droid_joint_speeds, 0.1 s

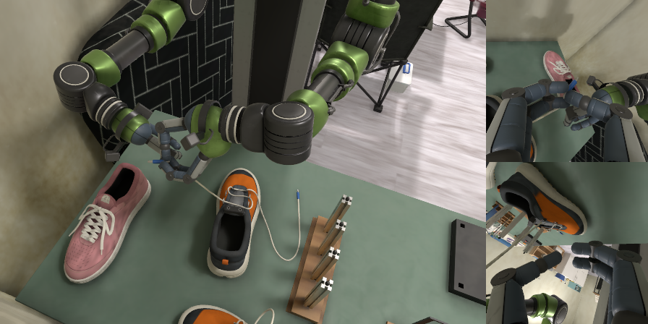R joints 18 -7 99 76 -89 124, 423 -130 185, -11 69 -72, -64 -60 -48, 13, tips 0 -16 130, 12 14 131, -12 14 131. L joints -19 6 98 76 -81 68, 511 -119 283, 33 -69 -64, -57 -69 46, 0, tips 0 4 127, 12 -6 130, -12 -2 128. Torso joints 773. Base. Camera 810 71 790, -55 -8 -83, -22 98 4

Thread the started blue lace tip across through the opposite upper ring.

[-0.25, -0.02, 0.06, -0.41, 0.21, 0.57, 0.90, 0.000, 0.000, 0.000, 0.000, 0.000, 0.000, 0.000, 0.000, 0.000, -0.04, 0.07, 0.13, -0.05, -0.01, 0.21, 1.00, 0.000, 0.000, 0.000, 0.000, 0.000, 0.000, 0.000, 0.000, 0.000, 0.000, 0.000, 0.000, 0.00]
